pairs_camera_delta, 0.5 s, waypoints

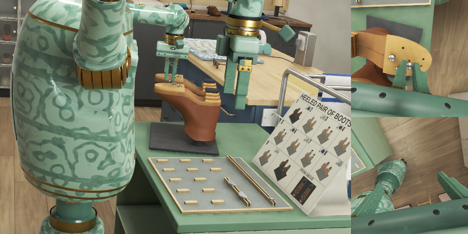R 115 -44 1152, -10 95 28, 8 29 -95, 110. L -21 -141 2063, -11 96 28, -99 -10 -4, 13. Base. Camera 702, 10 -95 -28

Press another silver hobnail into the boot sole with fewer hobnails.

R: position x=+0 y=+0 z=+0 rotation rx=-0.1 ry=+0.0 rz=+0.0 | L: position x=-1 y=+6 z=+2 rotation rx=+0.1 ry=+0.0 rz=+0.0 grip=-13 | base forward=+0 left=+0 turn_left=+0.0
